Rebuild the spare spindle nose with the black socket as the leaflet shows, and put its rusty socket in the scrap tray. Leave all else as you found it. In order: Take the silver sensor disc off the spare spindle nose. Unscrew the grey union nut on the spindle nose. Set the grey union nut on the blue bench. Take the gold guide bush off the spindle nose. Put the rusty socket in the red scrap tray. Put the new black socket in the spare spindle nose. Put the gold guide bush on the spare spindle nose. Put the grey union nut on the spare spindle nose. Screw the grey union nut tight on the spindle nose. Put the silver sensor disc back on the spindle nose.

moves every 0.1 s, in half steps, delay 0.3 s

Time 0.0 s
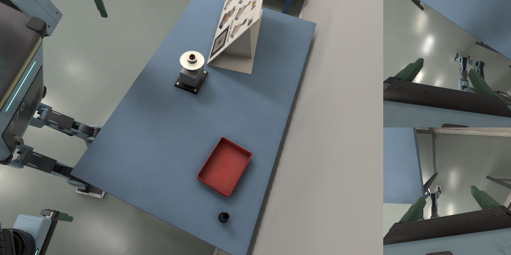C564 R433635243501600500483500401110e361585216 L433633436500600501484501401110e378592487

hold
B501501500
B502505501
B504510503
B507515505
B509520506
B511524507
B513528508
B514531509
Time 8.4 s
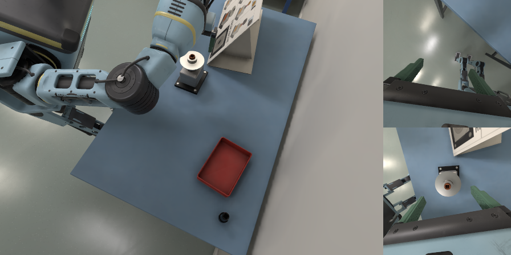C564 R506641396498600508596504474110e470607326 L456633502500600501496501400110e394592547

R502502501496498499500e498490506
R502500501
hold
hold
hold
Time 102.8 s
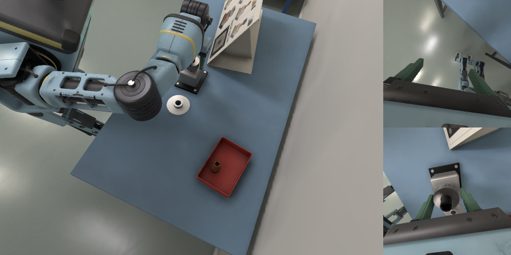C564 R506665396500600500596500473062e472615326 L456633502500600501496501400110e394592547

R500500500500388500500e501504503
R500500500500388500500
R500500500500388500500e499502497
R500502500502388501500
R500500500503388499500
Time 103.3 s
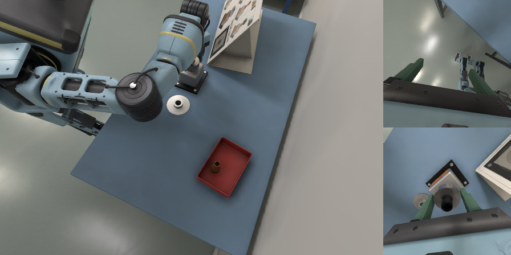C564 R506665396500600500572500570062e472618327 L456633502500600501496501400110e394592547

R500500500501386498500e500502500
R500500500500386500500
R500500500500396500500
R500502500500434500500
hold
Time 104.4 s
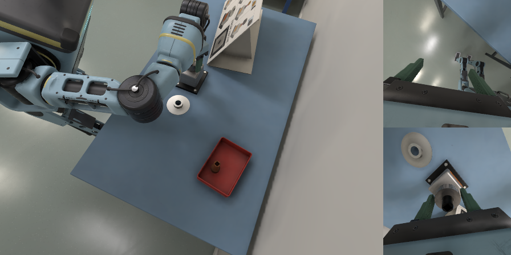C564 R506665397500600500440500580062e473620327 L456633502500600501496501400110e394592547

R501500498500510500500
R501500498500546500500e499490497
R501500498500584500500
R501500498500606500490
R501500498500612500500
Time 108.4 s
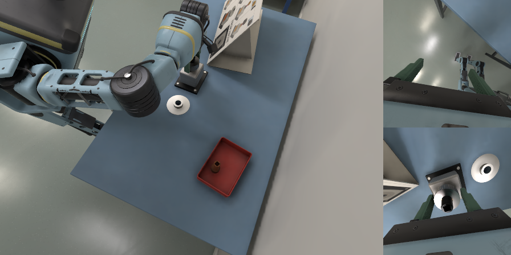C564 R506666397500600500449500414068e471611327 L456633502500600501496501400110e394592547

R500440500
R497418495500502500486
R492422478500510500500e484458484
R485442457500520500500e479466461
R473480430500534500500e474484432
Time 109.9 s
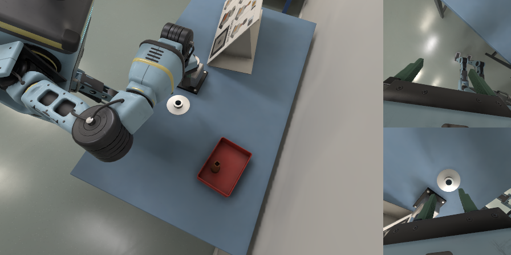C564 R494664366500600500413500451054e458609297 L456633502500600501496501400110e394592547

R500540500
R500520500
hold
hold
R497510501
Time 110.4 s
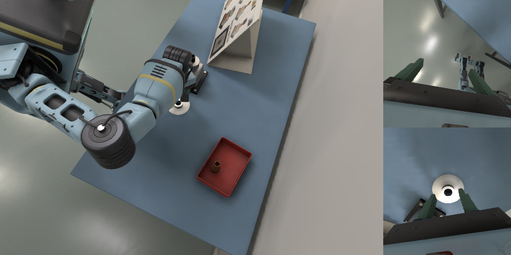C564 R494681365500600500412500452054e459616297 L456633502500600501496501400110e394593547

R497522503
R497528503
R497526501
R498516499
R500506500
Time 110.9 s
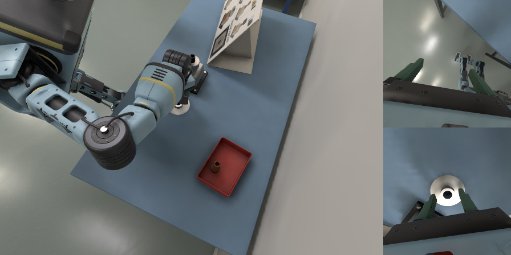C564 R493684366500600500412500452054e459618297 L456633502500600501496501400110e394593547

hold
R500500500500500500492
hold
hold
hold
R500500500500500500484
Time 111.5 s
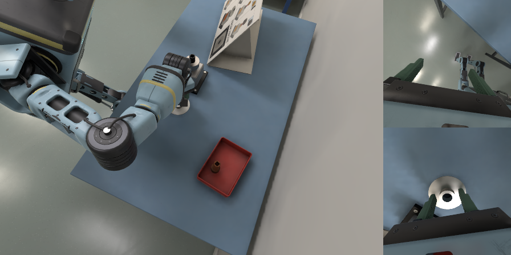C564 R493687366500600500412500452050e459620297 L456633502500600501496501400110e394593547

hold
hold
hold
R500500500500500500492
hold
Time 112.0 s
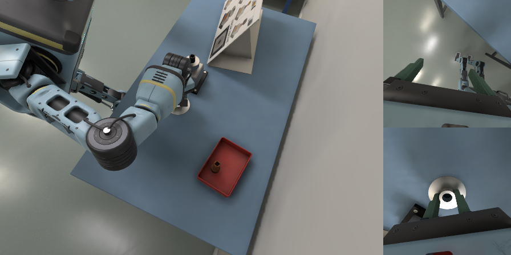C564 R493687366500600500412500452035e459620297 L456633502500600501496501400110e394593547

hold
R502488501
R502472501
R500444500
R500420500e493456502
R499402502
R503396505
R508400515
R515404532
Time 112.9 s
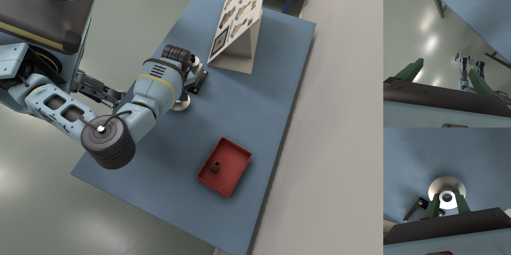C564 R493677366500600500412500452035e458615297 L456633502500600501496501400110e394593547

R522424556e522454560
R531446578498500499500
R537468590
R539482593
R534498581
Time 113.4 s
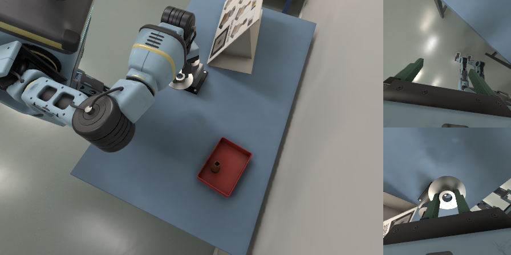C564 R496651373500600500412500452035e460602304 L456633502500600501496501400110e394592547

R527508566
R516520539
R508524515
R501516503e500500500
hold
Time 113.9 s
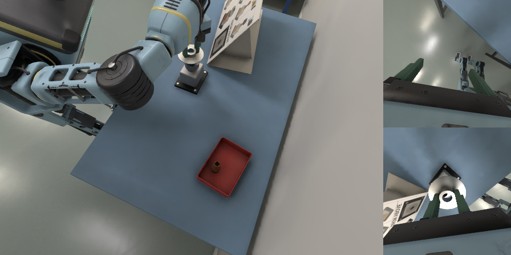C564 R505648395500600499412499452035e468600327 L456633502500600501496501400110e394592547

R500498500
hold
hold
hold
hold
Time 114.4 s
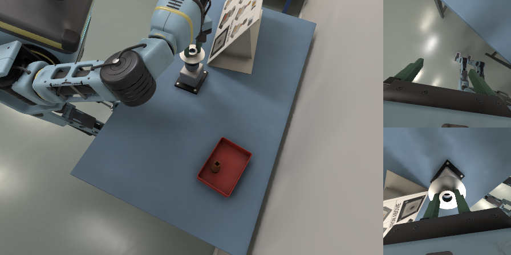C564 R506651397500600499412500452035e469601329 L456633502500600501496501400110e394592547

R500500500
R500504500
R500508500
R500508500
R500508500
R498510499
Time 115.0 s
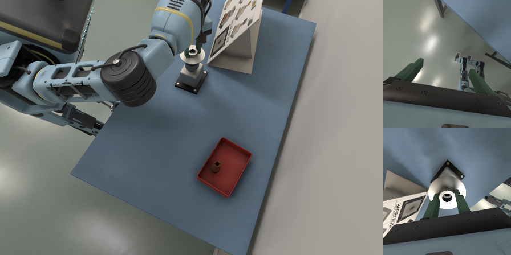C564 R506652397500600500412500452035e469601329 L456633502500600501496501400110e394592547

R498510499
R500510500
R500510500
R500510500
R500510500
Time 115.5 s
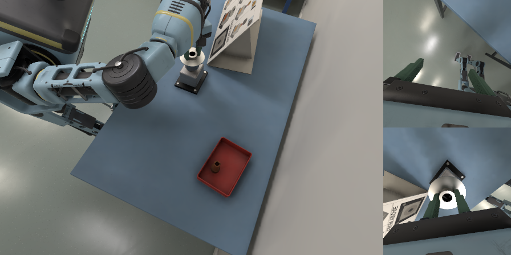C564 R506655397500600499412500452035e470603328 L456633502500600501496501400110e394592547

R500510500
R500510500
R500510500
R500508500
R500506500
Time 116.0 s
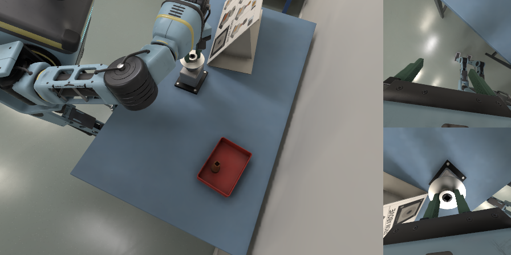C564 R506658397500600499412500452035e470604328 L456633502500600501496501400110e394592547

hold
hold
R500504500500500500510
R500502500500500500515
hold
R500496500
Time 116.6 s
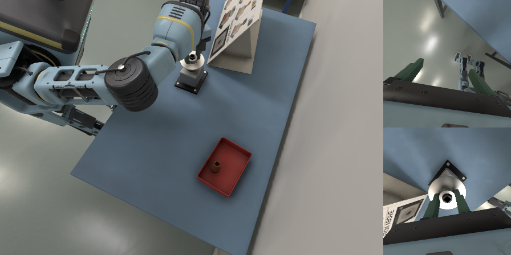C564 R506659397500600500412500452037e470605328 L456633502500600501496501400110e394592547

R500488500
R498474499500500500530
R487454496
R474438489
R453436478e477460467
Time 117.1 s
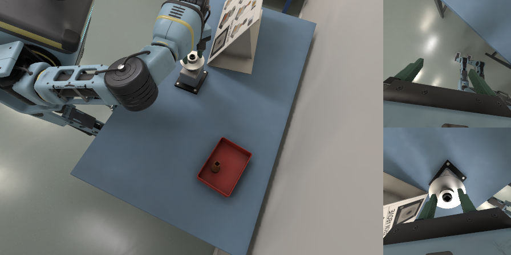C564 R506657397500600500412500452057e470605328 L456633502500600501496501400110e394592547

R432444469e472462453
R429450468e472468453
R435458472e473474460
R454470480
R471482486
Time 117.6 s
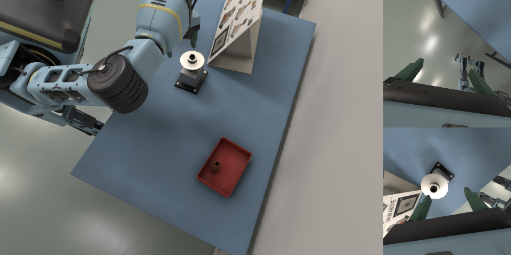C564 R494642391501600500412501452080e465597321 L456633502500600501496501400110e394593547

R487490494
hold
R500500500
hold
hold
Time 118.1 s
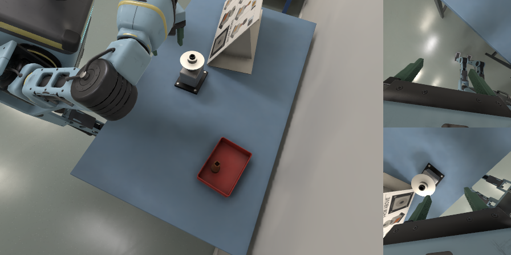C564 R485636387501600500412500452080e461592315 L456633502500600501496501400110e394593547

hold
hold
hold
hold
hold
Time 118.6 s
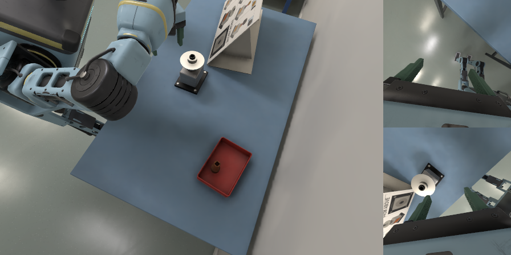C564 R485636387500600500412500452080e461592315 L456633502500600501496501400110e394593547

hold
hold
hold
hold
hold
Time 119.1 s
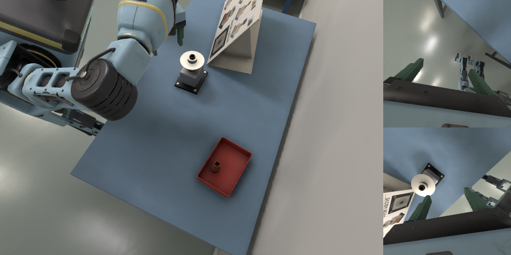C564 R485636387500600499412500452080e461592315 L456633502500600501496501400110e394593547

done
